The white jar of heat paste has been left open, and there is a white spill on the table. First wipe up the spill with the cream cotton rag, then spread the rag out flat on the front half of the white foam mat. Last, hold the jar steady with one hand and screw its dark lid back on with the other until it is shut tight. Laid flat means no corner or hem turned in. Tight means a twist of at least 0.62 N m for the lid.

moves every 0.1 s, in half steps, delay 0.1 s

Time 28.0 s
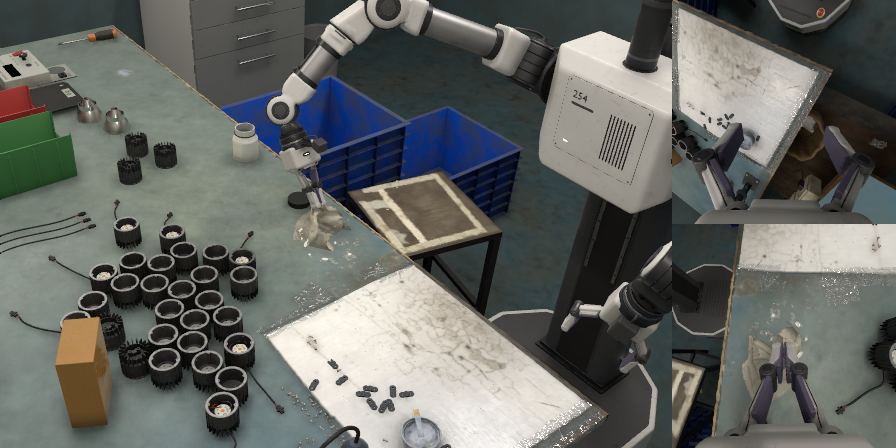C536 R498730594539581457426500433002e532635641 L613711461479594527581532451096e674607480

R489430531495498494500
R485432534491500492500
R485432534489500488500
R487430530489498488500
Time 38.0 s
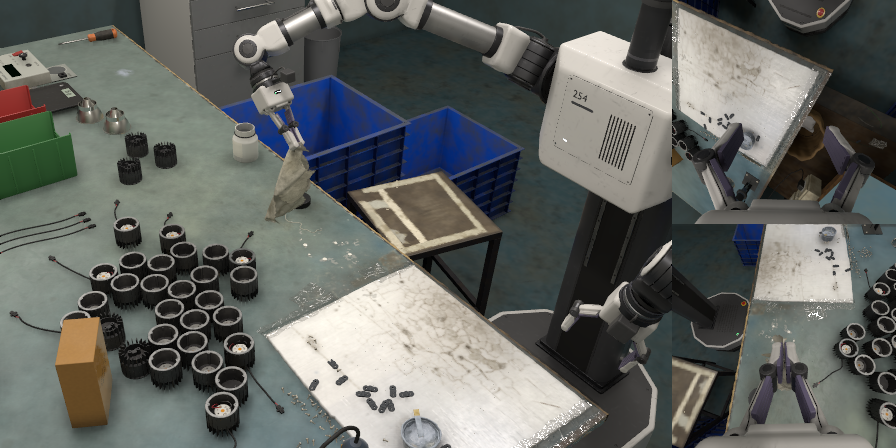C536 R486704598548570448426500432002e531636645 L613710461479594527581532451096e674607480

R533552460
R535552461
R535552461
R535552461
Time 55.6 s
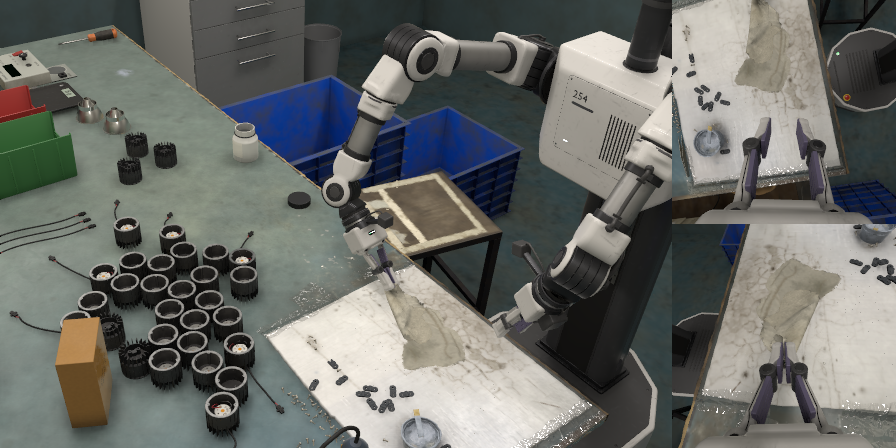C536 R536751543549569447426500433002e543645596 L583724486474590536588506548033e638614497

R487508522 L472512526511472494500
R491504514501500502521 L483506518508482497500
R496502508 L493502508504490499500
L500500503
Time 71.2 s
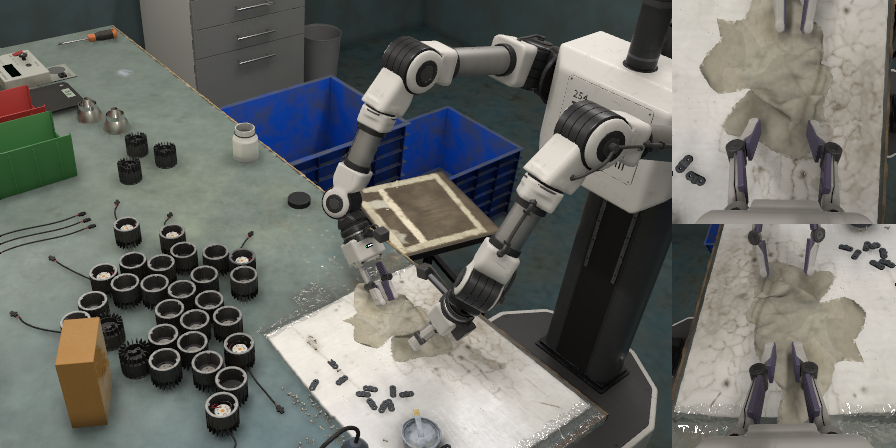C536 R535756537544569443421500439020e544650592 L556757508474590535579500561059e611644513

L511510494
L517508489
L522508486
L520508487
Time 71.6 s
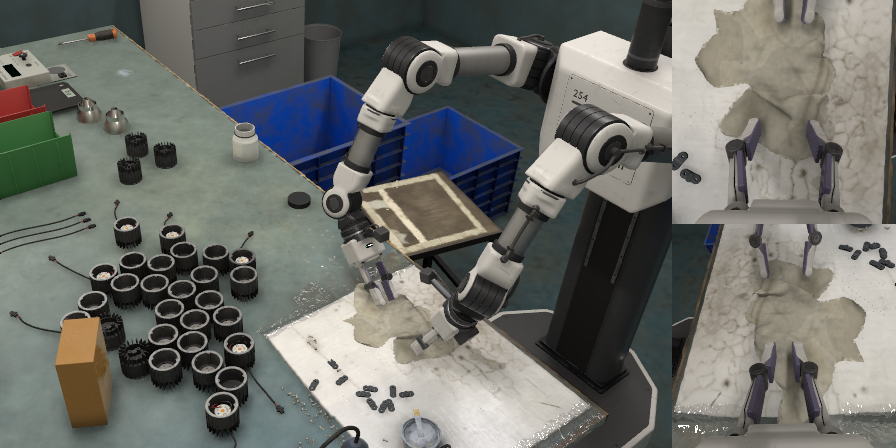C536 R536756537544569443421500439020e544651592 L558757506473590535579500561059e612644511

R503500500 L517508489
R503488500 L514508492
R504470499 L517508492
R507442500505500504500 L526508491
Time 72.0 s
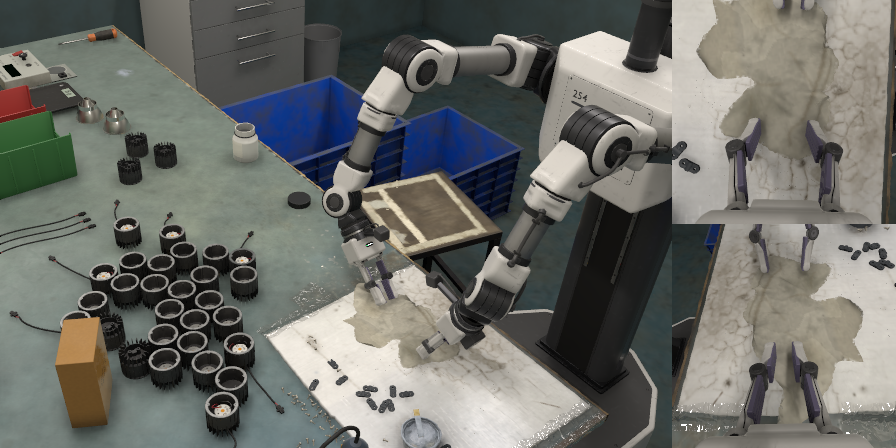C536 R536754537544569443421500439020e545648592 L560757504473590535579500561059e613643509

R510424500508500507500 L536508488
R513414498512500509500 L545508483
R516414495513500510500 L548508481
R514432495512500509500 L549508478
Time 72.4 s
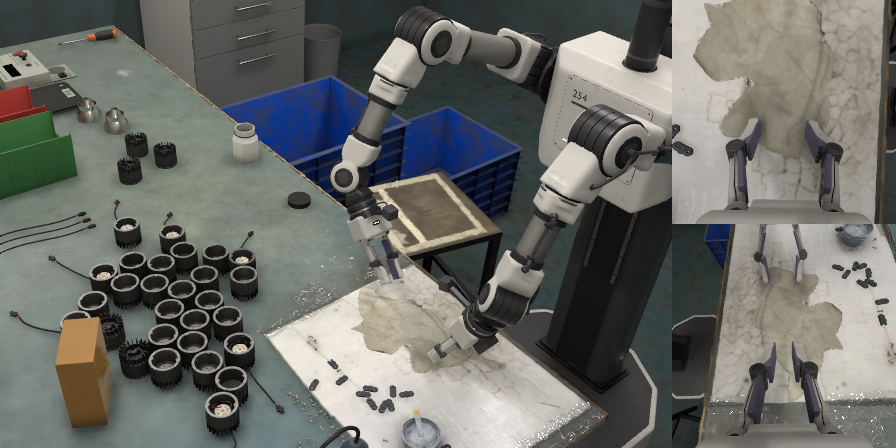C536 R538737537539576448421500439020e552630593 L567757500472590534579501561059e616640505

R510456497509500506500 L547508479
R504480499 L545508476
L543508475
R500498500 L542508473
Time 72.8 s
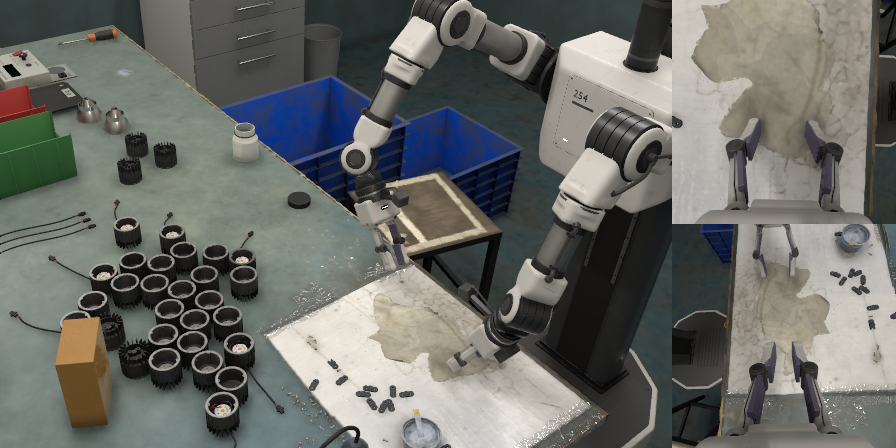C536 R539731537537579451420500439020e556625592 L575757495472590535579501561059e620639499

R502498499 L542508473
L542508473
L539508475
L529508483
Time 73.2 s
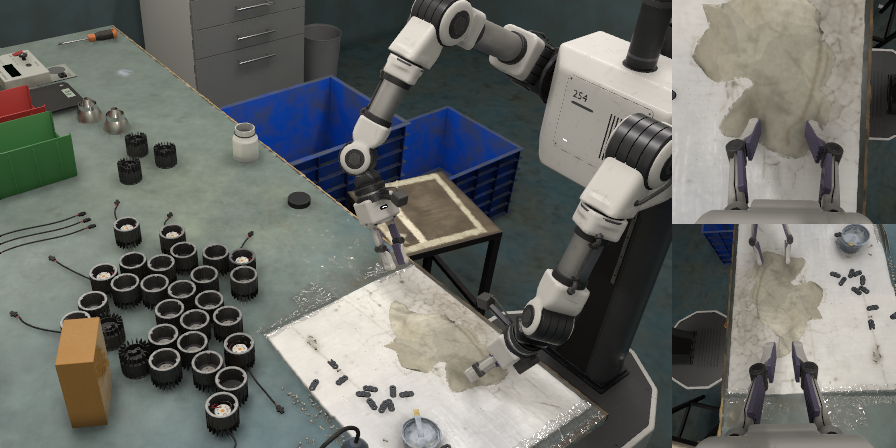C536 R539731537538579451421500439020e556625592 L583757489472590535579501561059e626637492

L522508489
L514508495
hold
hold
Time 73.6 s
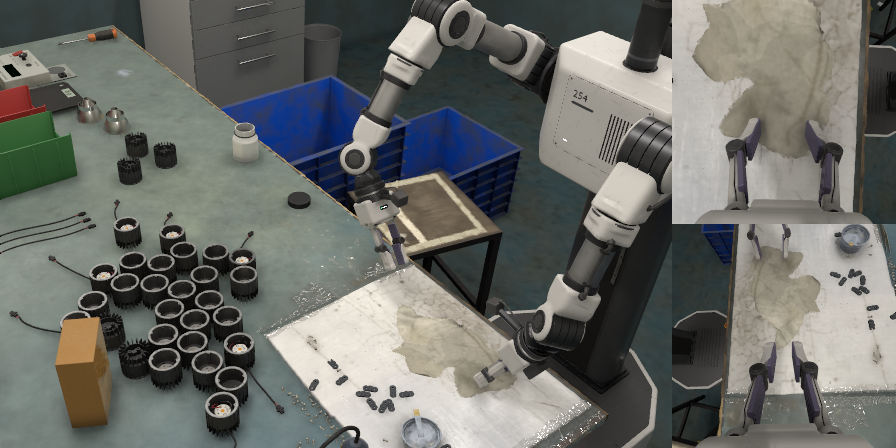C536 R539731537538579451421500439020e556625592 L585757488473590535579501561059e628637490

hold
R494494512500494507500 L504500502
R486490528501486514500 L504492502
R474480552499476526500 L504476502
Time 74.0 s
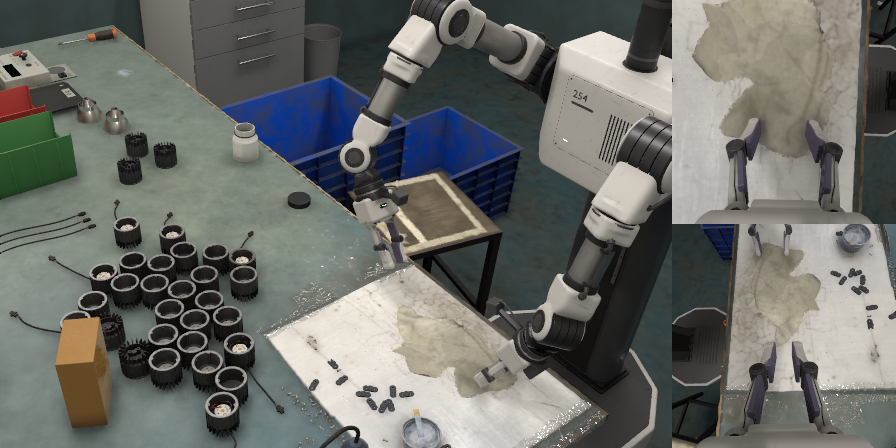C536 R537730539536581453424497436020e556623594 L585757487473590535579500561059e628637490

R463474573498468534500 L502458503500500500506
R452468589499460541500 L496448501502500503500
R449468594501458544500 L487446500506500505515
R450468593502456546500 L476448495510500507500
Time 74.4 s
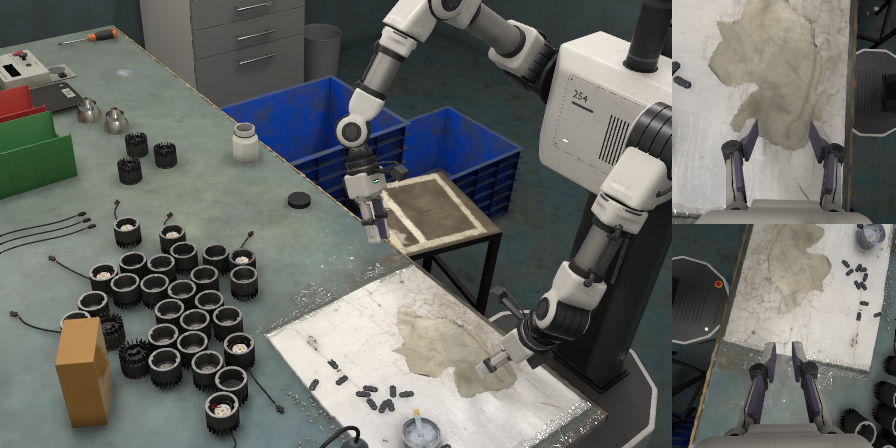C536 R526724559522589460450475417020e553614609 L583746487471588537579500561074e631630491

R449472592503454543500 L468448491513500510510
R449478592505452539500 L464448489517500512500
R451486590508448534500 L463448491518500514509
R451492590510444530500 L464450489518500514500
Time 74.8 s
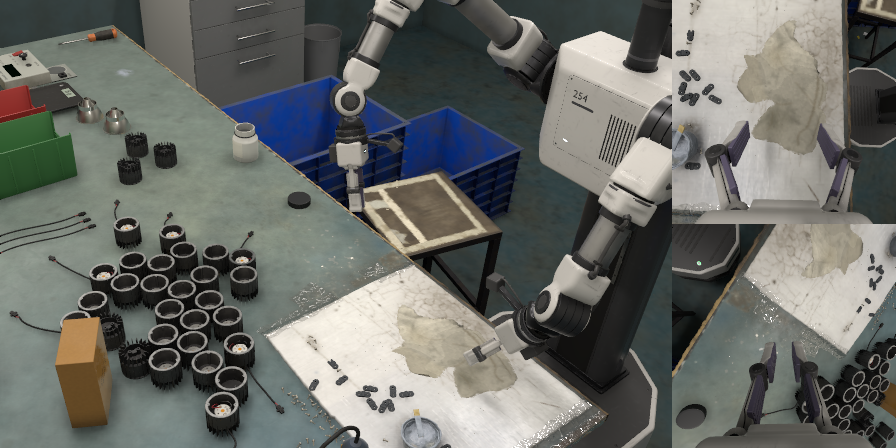C536 R517720575511593466485468406020e550609628 L577736485465582546579500561093e633628490

R451496590512442526500 L467454490515500514504
R452500592514440525500 L475466494510500510500
R452500589514440525500 L485478496508500507500
R452500589514440525500 L494488499
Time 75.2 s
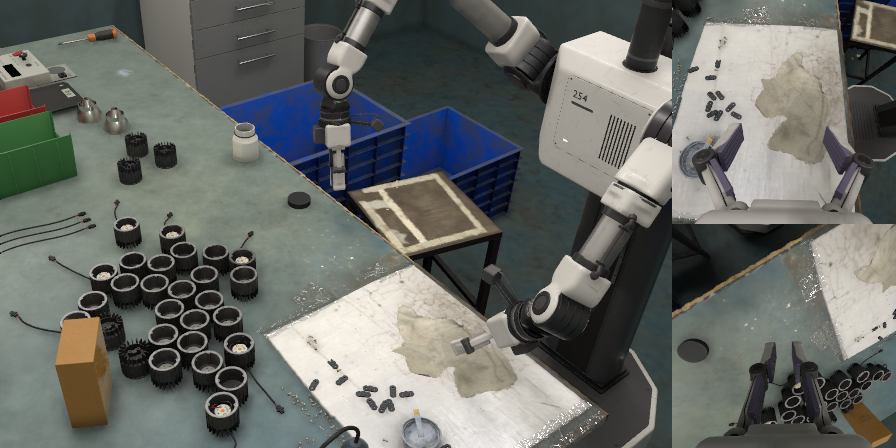C536 R507720594507597476531475408020e546611644 L571729484460575552579500561096e634629488

R452498589515442524507
R452498592514448522500
R445498597513452520528
R442496602511462514500
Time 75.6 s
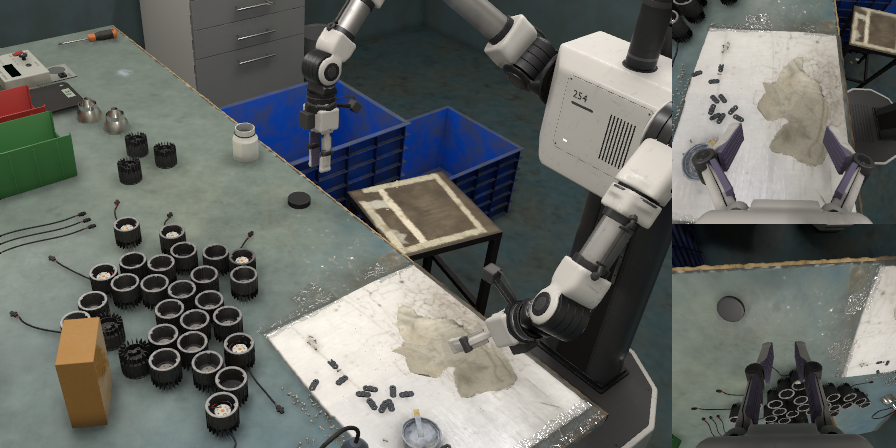C536 R496720613499599485566489426039e544616661 L571728484459574553579500561096e634629488

R439496609510470510534
R438496610510478507500
R438496610511482504532
R436496611509486506500
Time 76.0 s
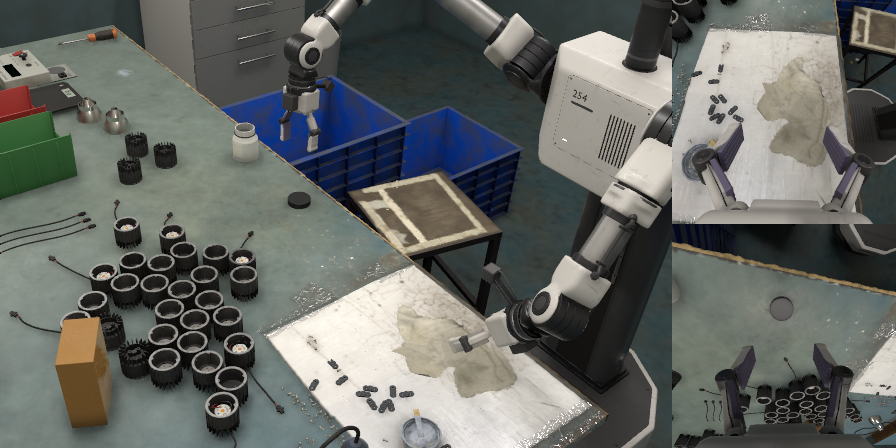C536 R482719636497599489579496439084e543625678 L570728484459574553579500561096e634629488

R438500610508492507513
R438508610505504506500
R438514610504514505500
R439520609501522504500
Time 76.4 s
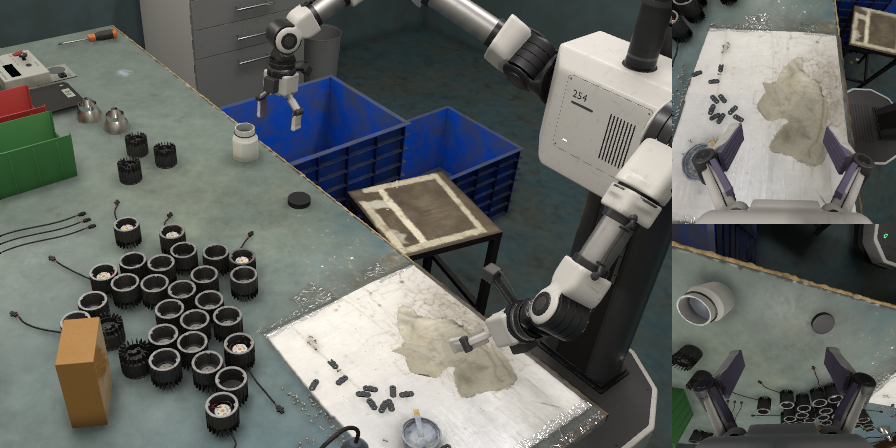C536 R469721659494599490579499439096e542635686 L571728484459574553579500561096e634629488

R440522606499528506500
R442522602499530506500
R445520597499526506500
R459514571501520504500
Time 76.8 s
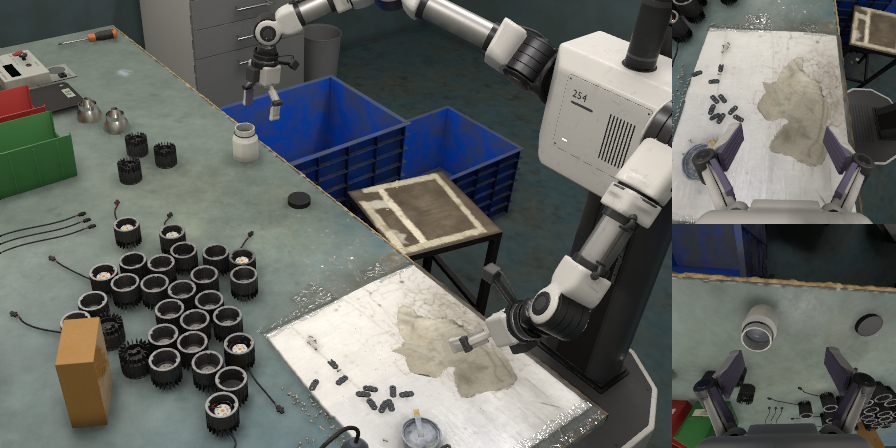C536 R456726681490599490566499425096e537646684 L570728484459575553579500561096e634629488

R474506545501514504500
R489500521
hold
hold
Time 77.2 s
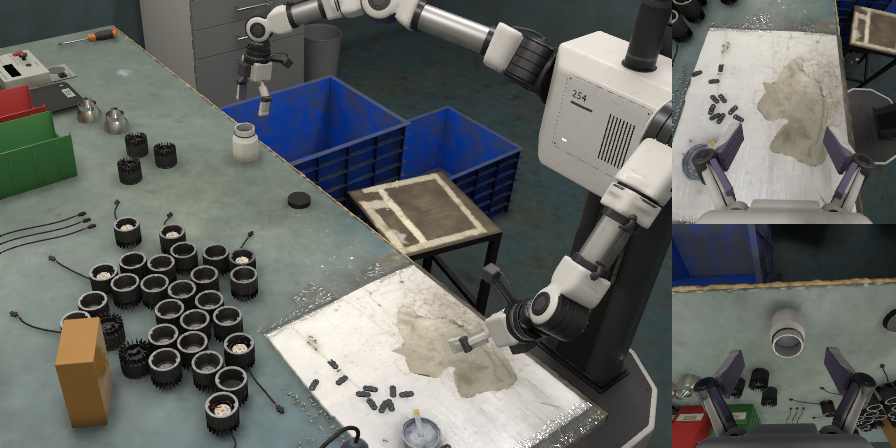C536 R452728687488599490561500421096e534651682 L570728484459574553579500561096e634629488

hold
hold
hold
R507496500
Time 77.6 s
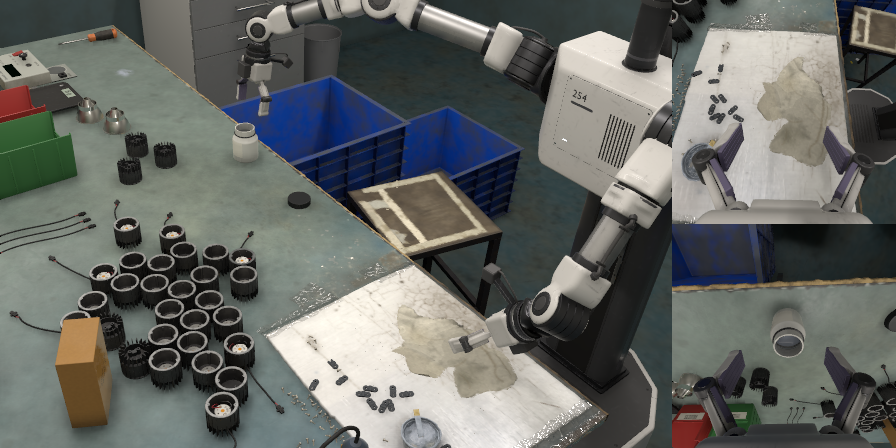C536 R452728687488599491561500421096e534651682 L570728484459574553579500561096e634629488

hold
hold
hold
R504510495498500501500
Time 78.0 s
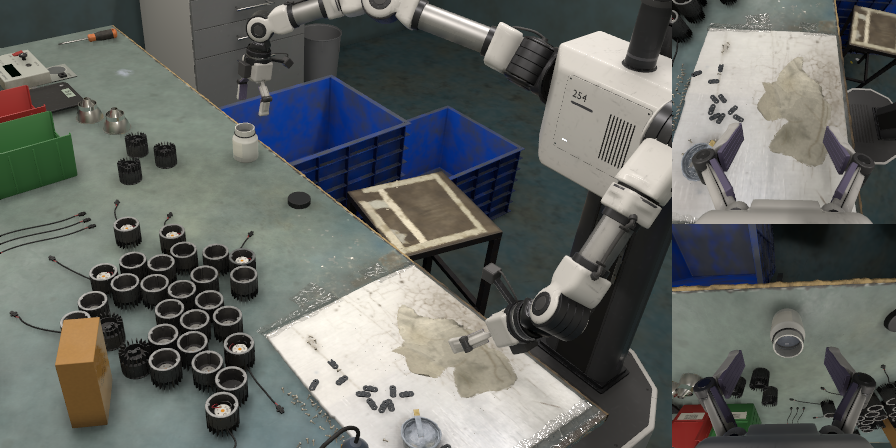C536 R452728687487599491561500421096e535650682 L571728484459574553579500561096e634629488

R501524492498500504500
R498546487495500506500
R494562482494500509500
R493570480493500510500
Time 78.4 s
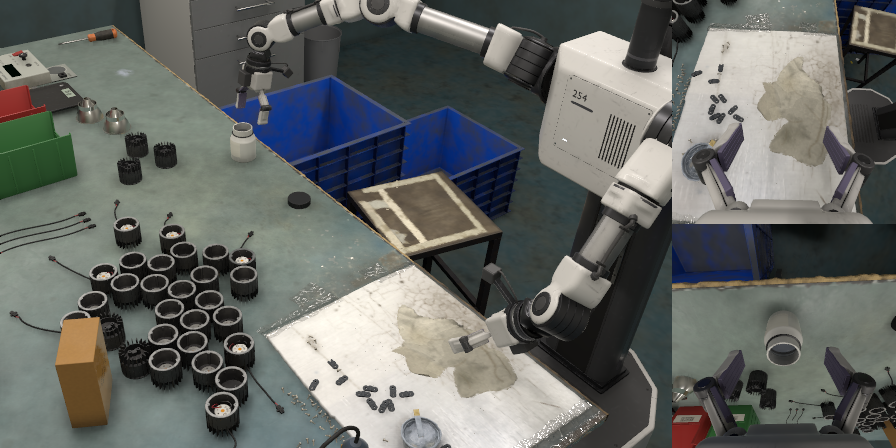C536 R451737684484598488561500421096e533655681 L571728484459575553579500561096e634629488

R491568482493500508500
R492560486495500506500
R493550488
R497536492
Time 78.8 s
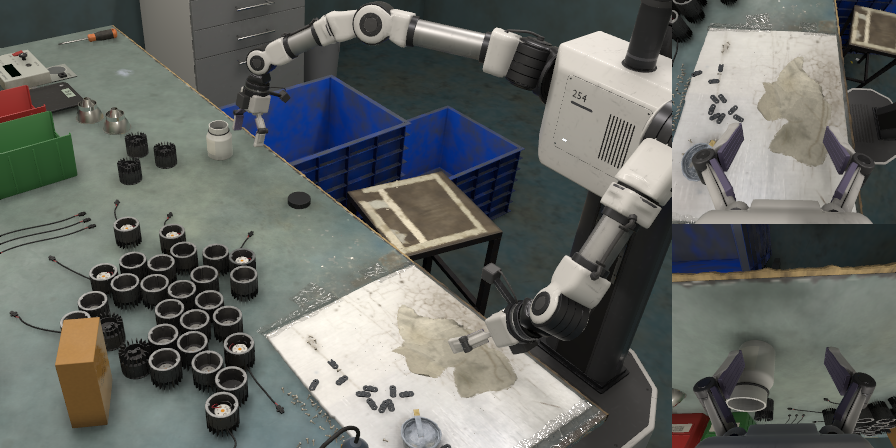C536 R448751681480597485561500421096e530664675 L570728484459575553579500561096e634629488

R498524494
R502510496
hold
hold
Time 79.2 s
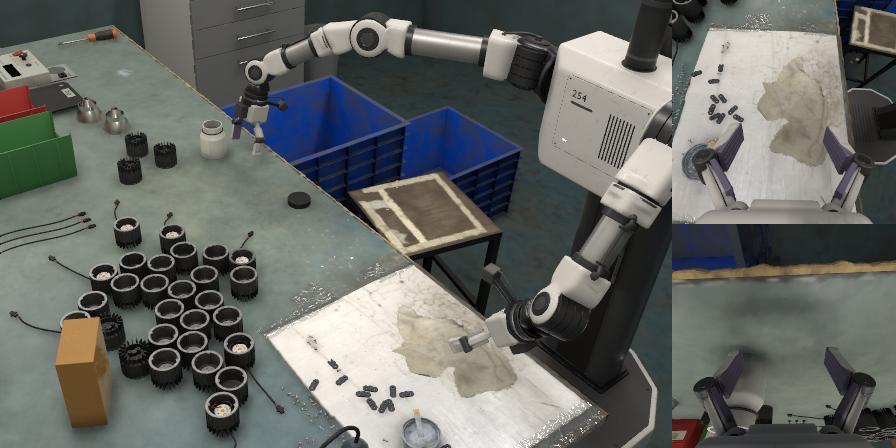C536 R448755680480597484561500421096e529668673 L570728484459574553579500561096e634629488

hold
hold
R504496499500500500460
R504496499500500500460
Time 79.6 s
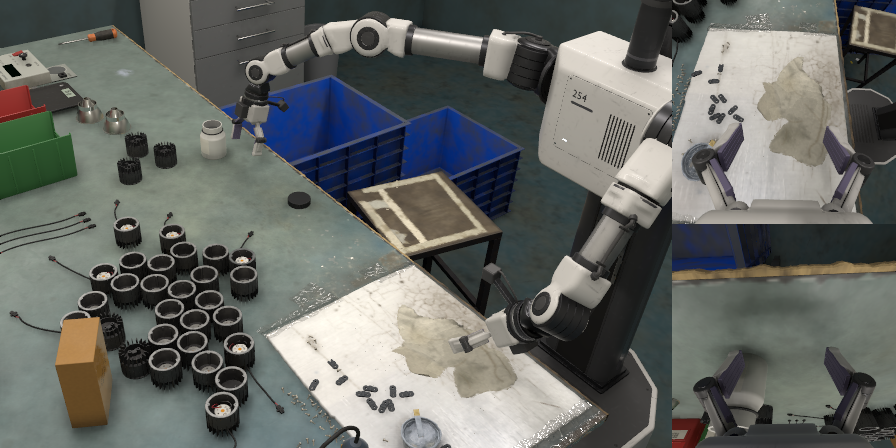C536 R448754680480597484561500421095e529668673 L570728484459574553579500561096e634629488

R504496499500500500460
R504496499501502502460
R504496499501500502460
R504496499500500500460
